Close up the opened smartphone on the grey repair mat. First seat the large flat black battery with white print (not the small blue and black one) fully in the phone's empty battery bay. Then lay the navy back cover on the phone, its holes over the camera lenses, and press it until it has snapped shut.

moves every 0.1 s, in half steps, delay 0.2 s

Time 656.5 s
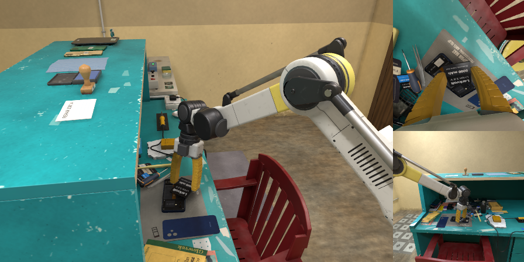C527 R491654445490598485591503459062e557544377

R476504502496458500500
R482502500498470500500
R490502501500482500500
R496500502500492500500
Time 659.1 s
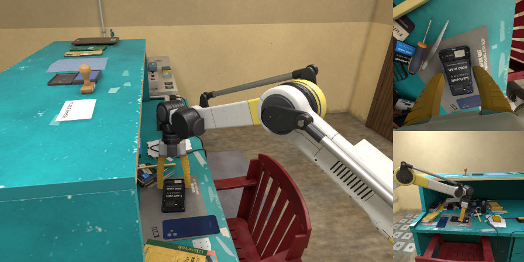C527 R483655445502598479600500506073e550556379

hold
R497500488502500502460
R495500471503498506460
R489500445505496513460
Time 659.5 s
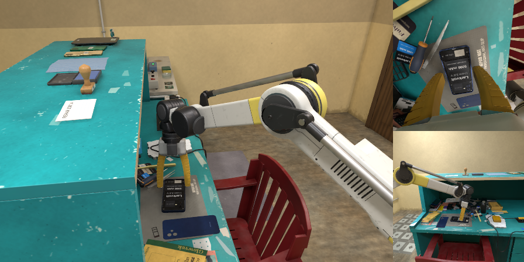C527 R483654445501598480600500506073e550556379

R486500422506496519460
R481498404510496521460
R480498394512496523467
R480498394510496523500
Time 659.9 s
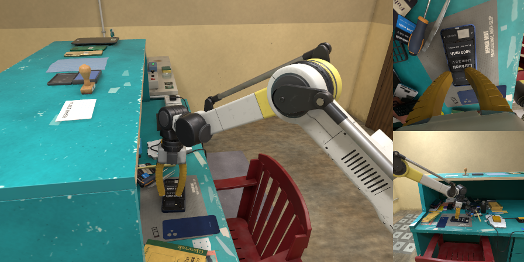C527 R481655432491598484599510509026e552545373

R482500400510496523500
R482504414508496519500
R487510428507496515500
R492520461503498508500
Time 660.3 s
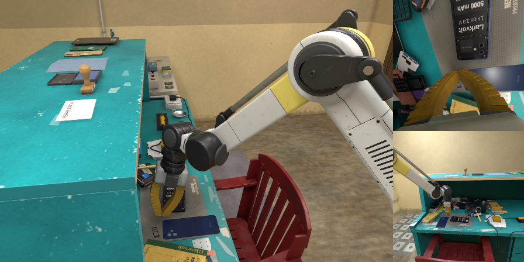C527 R476655409475597493596526514000e555530360

R496528483500498504500
R498526498
R500516502
hold
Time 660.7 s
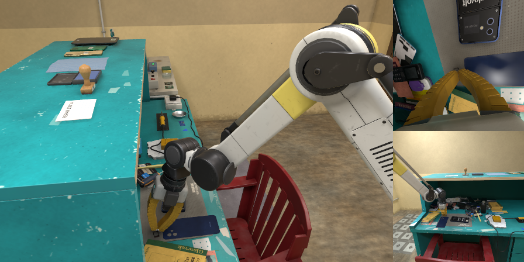C527 R474659401469595495594531516000e554528356

hold
R504504500503500492500
R510504501503500486500
R522504504501500486500
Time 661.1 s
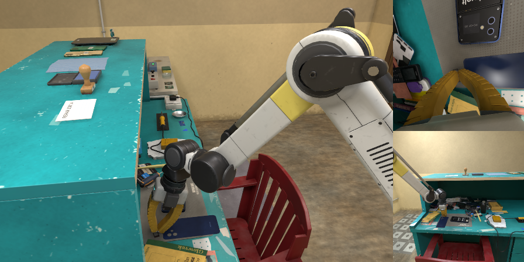C527 R474660401470595495594530516000e553529357

R533502507501500490500
R539502508
R537502508
R537502508
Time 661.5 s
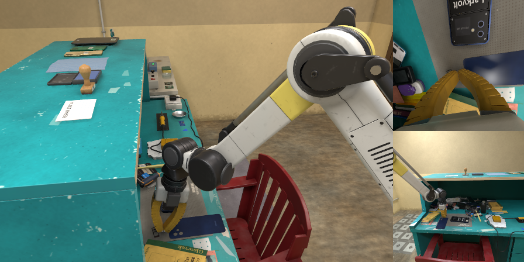C527 R479660402478597496596522516000e553528356

R537502508
R539502508
R537502508
R528502505
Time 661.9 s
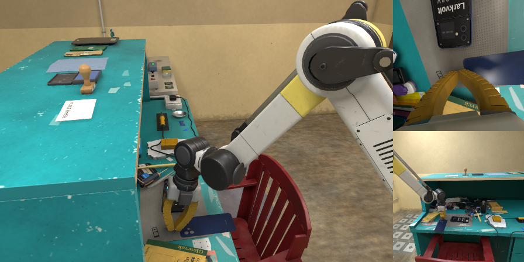C527 R487660404478597496596522516000e557526357

R516502504
R506496503
R502490500
R502480500
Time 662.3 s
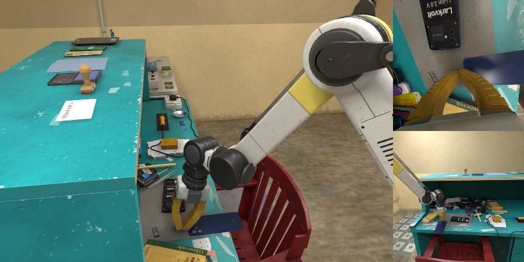C527 R492660405478598496596522516000e559525357

R504476500
R504484500
hold
R500500500
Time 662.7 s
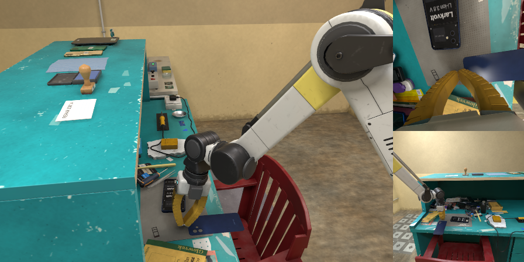C527 R493656405478598496596522516000e561523356

hold
R502500500500502500540
R508500503498510500540
R518498504496520500540
R534494505492538499540
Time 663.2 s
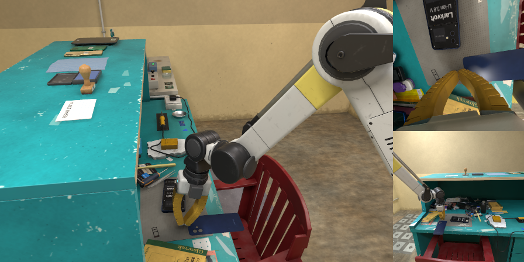C527 R493656405478598496596522516000e562522355

R545494509488554499540
R553494511484562500540
R557494512482566500534
R557494512484566498500
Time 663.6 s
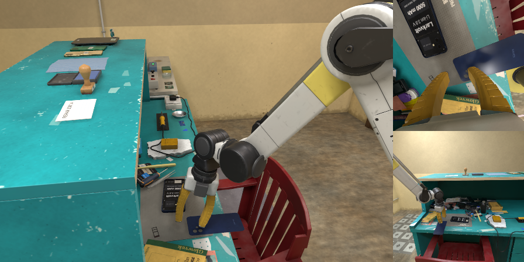C527 R499655406478597497597522494050e565520356

R555496512484566498500
R557500512482568498500
R555502512482566498500
R555502512482564498500
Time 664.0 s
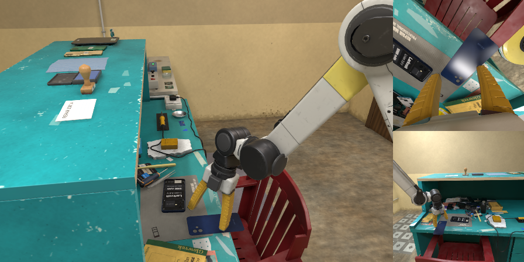C527 R512654408475597496578518440089e572517356

R553502511482560498500
R547502511484554498500
R535502508488542499500
R524502504492528499500
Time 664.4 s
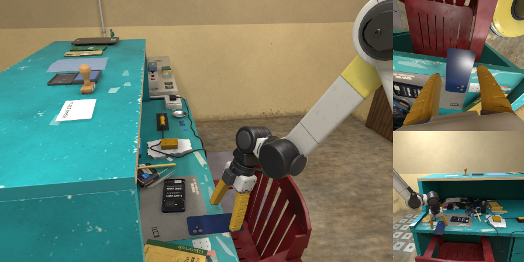C527 R524654410473596495541507409089e577516358

R514500503494516499500
R506500501498508498500
hold
hold
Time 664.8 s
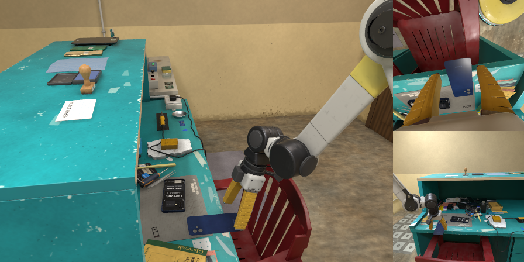C527 R530655412472596495519500402089e580516359

hold
R500510500
R500520498
R500528498
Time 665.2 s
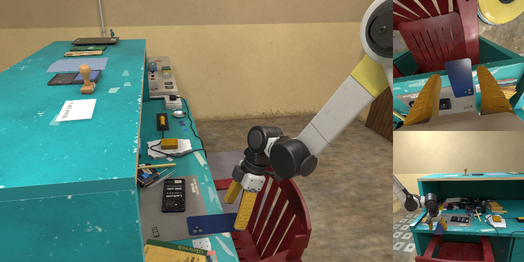C527 R530655412473596495517500402089e580516358

R500528498
R500524498
R500516500
R502508500
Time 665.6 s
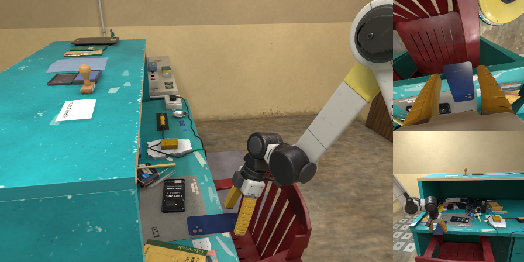C527 R531660411472596496517500402089e578519362

hold
R500500500
hold
R500500500500500500483
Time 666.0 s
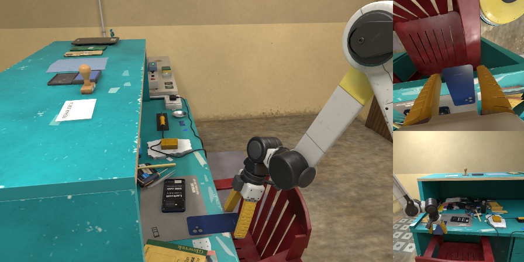C527 R531662411473596495517500402089e577520364

hold
hold
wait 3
R500498500
R500490500
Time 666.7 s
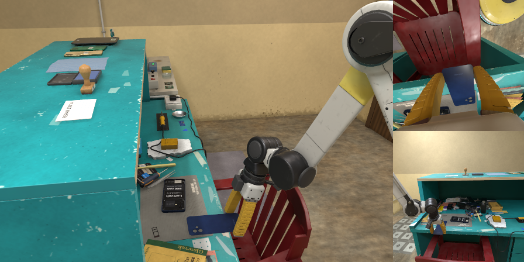C527 R531662411473596495517500402074e577520364

R500482500
R500472500
R500466500
R500472500
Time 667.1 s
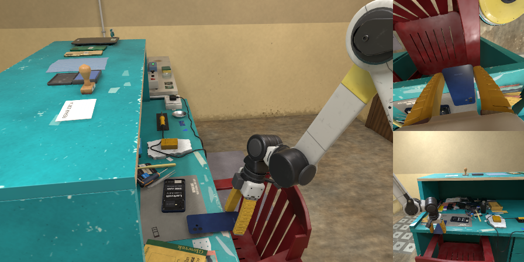C527 R531660411473596495517500402074e578519362

R500484500
hold
R500498500
hold
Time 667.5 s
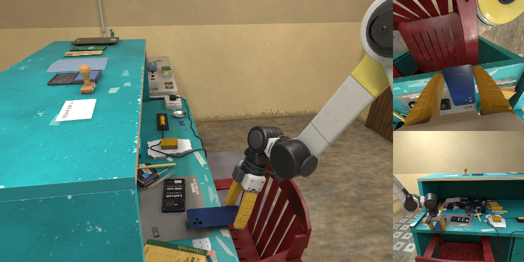C527 R531655411473596495518500402074e580515358

hold
R493500505500494500500
R483500512502486498500
R467498527504472496500
R454498540505460494500
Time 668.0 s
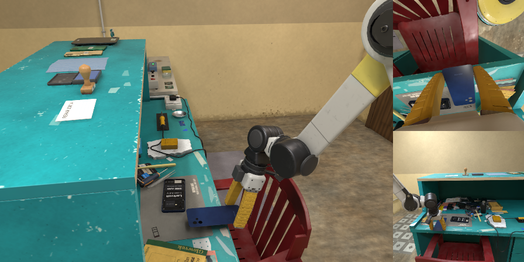C527 R530654412473596495519500402074e580515358

R441500550505450494500
R432500558505442494500
R428498561505438494500
R427500563504438496500
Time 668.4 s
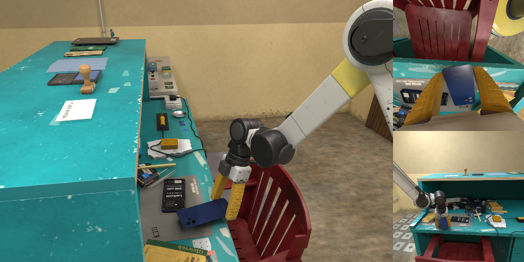C527 R521654420478597491546502411074e575520362

R428500561502438498500
R428502561500438498500
R430504559500440500500
R432502558500440502500
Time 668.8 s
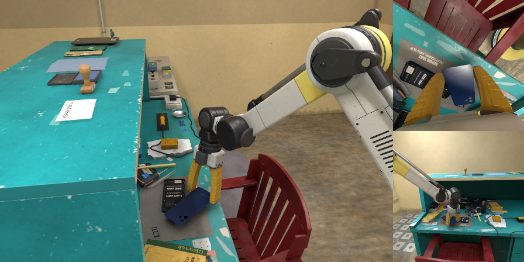C527 R505654433488598484581501442074e565532371

R439502552498446502500
R445504545498456502500
R456504536498466502500
R467504529498472502500
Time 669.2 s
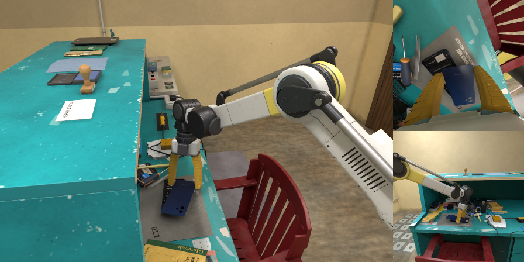C527 R491654446497598479598499483074e555550379

R480502520500482502500
R489502511500490502500
R494500503500494502500
R498500502
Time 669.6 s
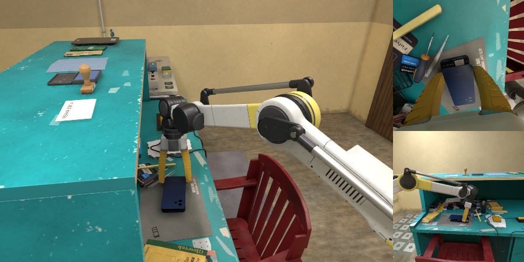C527 R484655452502597477600499504074e550564384

hold
hold
R499506506
R499512510
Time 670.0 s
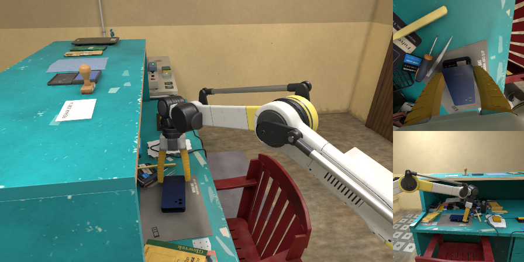C527 R483655453502597477600500507074e549566384

R501518510
R501518506
R500514502
R500510502
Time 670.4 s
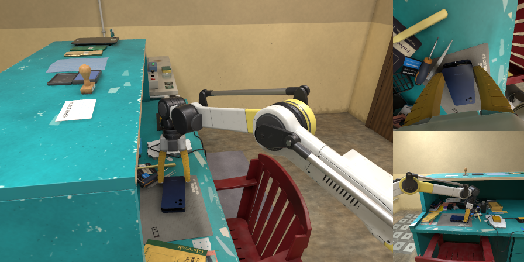C527 R483657454502597477600500507074e549569385

hold
hold
hold
R500500500500500500510
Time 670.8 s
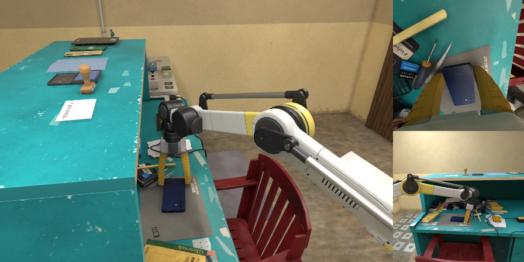C527 R483659455501597477600500507074e549571385

hold
hold
hold
hold
hold
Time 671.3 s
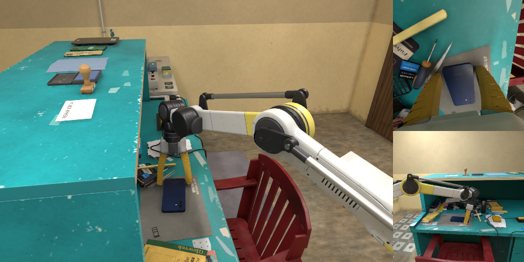C527 R483659455501597477600500507084e549571385

R500492500
R500480500
R501476486508500501500
R502482462518500502500
R504488444526500503500
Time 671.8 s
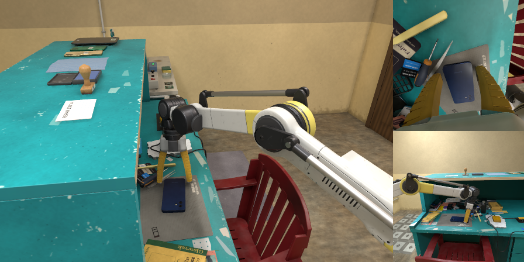C527 R483656455501597477600500507084e549570385

R504494444526500501500
R504498456522500500500
R503500470514500499500
R502500482508500501500
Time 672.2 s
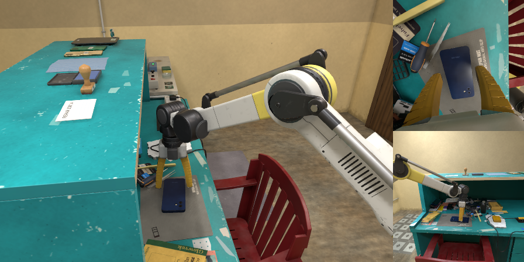C527 R484654444500600495600500507084e551548375

R501500494502500500500
hold
hold
R500504502500500500460
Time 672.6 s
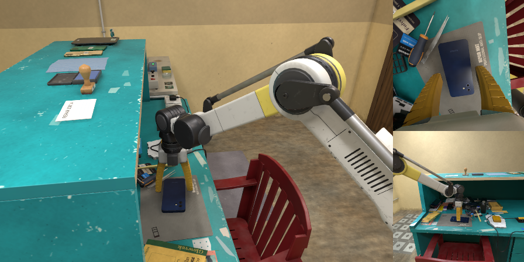C527 R484654440500600500600500507084e551542370

R500506502500500500460
R500508500500500500460
R500510500
R500510500
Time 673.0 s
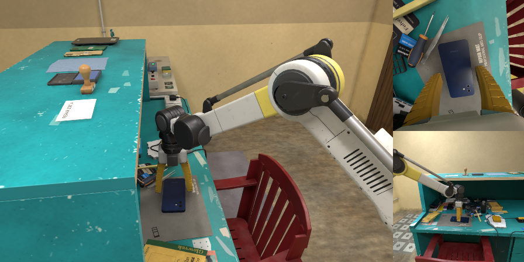C527 R484655441500600500600500507084e551542371

R500510500500500500460
R500508500500500500460
R500510500500500500460
R500516500500500500490
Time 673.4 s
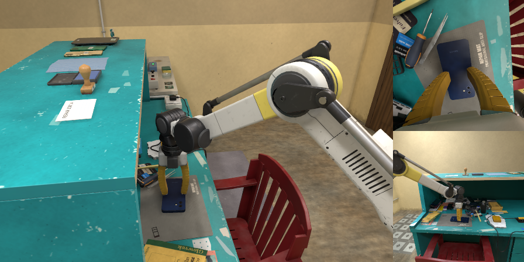C527 R484657441500600500600500507044e551543371

R500524500500500500490
R498530500500500500490
R498532500500500500494
R498530502498500500490
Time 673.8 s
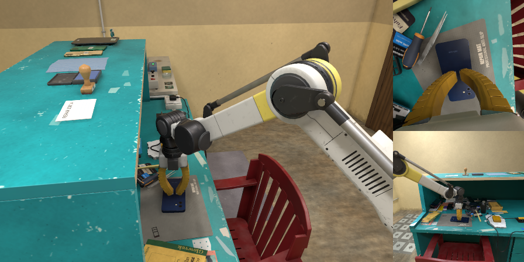C527 R484659441500600500600500506013e550544371

R498528502500500500490
R498528502500500500490
R500526502500500498494
hold
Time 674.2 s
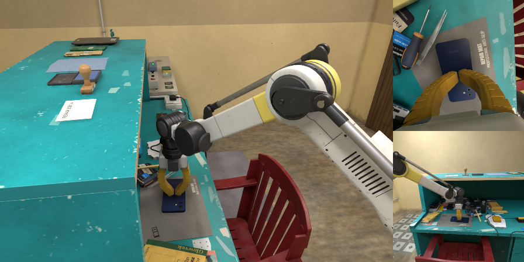C527 R484660440499600500600501507000e550545372

hold
hold
hold
hold
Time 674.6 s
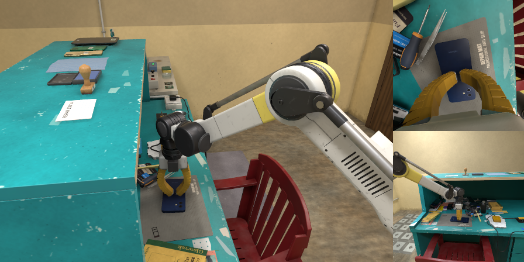C527 R484660440500600500600500507005e550545372

hold
hold
R498504502500500500540
R498484502500500500540
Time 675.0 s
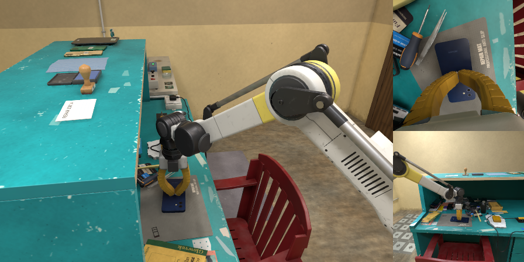C527 R484660440500600500600500507000e550545372

R498472502500500500540
R500462500500500500540
R502452498504500504540
R506446499509500509540
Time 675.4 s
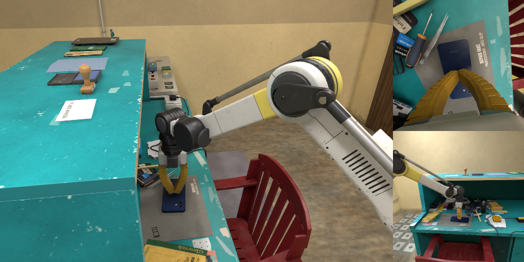C527 R484656441500600500600500507000e551543371

R517438496522500522540
R525440490533500533540
R525450488531500529540
R515470493520500520540
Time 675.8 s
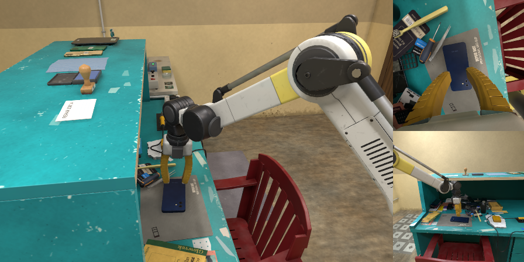C527 R486644440488599512599511507041e557532365

R504488500509500509540
R502496500504500502524
hold
hold
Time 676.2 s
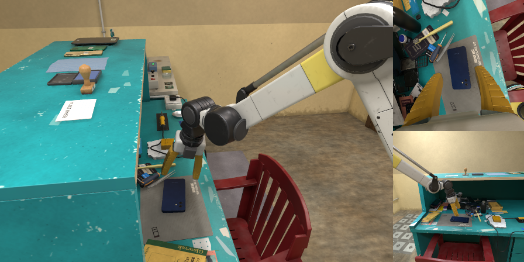C527 R489637439476594525597522509081e566520356

hold
hold
hold
hold
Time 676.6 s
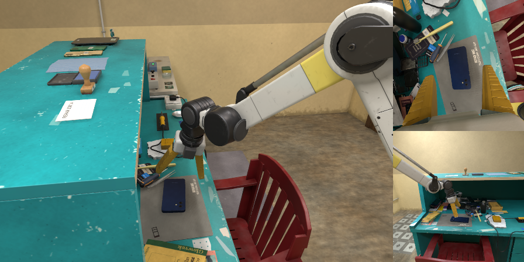C527 R489638439476594525597522510111e566520356

hold
hold
hold
hold
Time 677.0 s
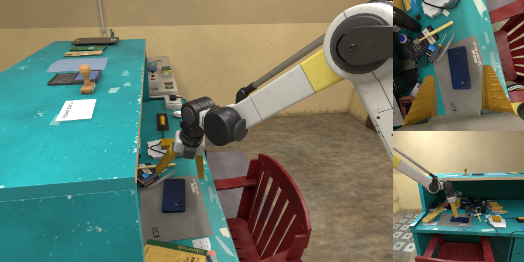C527 R489638439477594525597522509111e566520356

hold
hold
hold
hold
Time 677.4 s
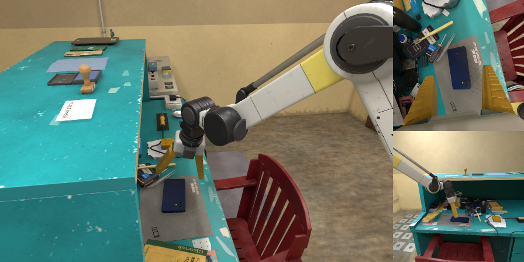C527 R489638439477594525597522509111e566520356

done
